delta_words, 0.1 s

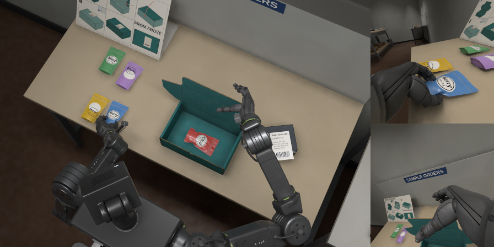R 99 1451 609, -72 51 47, 57 4 82, 81, tips 13 -10 103, 18 89 104, 3 90 105, -11 90 102, -24 88 86. L -356 1911 702, 19 83 53, 91 6 -41, 38, tips 13 -14 105, 20 -64 105, 5 -66 105, -8 -34 54, -18 -33 49. Base. Camera 1927, -2 94 34, 100 3 0

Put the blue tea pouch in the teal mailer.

R right 0 L right 3 up 32 away 1 cw 1 close 2t500499500i500500500m500500500r500500500l500500500 B500500500
